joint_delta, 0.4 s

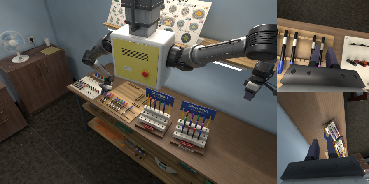R joints 38 137 -77 128 107 -48 -82, 130 -591 533, 0 0 -100, -94 33 0, 24. L joints 17 57 -75 69 69 -68 6, 185 516 73, -56 12 -82, 20 98 0, 21. Torso joints 655. Base. Camera -807 -414 1171, 68 37 -63, 48 -88 -1

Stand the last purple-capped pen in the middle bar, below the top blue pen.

L500490499485497504492500
